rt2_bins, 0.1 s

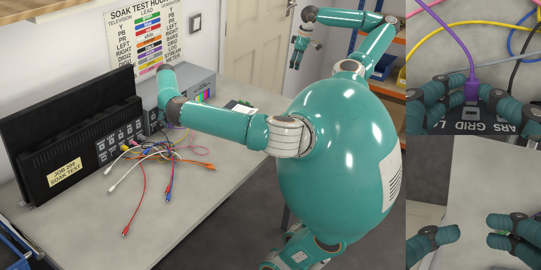R 342 -405 1051, 11 2 -99, -25 97 -1, 26, tips 0 -22 130, 12 21 131, -12 21 130. L 622 116 899, 3 -3 -100, 1 100 -3, 12, tips 0 13 144, 12 -17 147, -12 -16 147. Base. Camera -332 1072 1785, 51 -64 -57, -78 -63 1

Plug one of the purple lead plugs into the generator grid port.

0 128 128 128 128 128 128 202 128 128 128 128 128 128 128 128 128 131 128 128 128 128 128 255 128 128 128 128 128 128 128 128 128 128 128 128
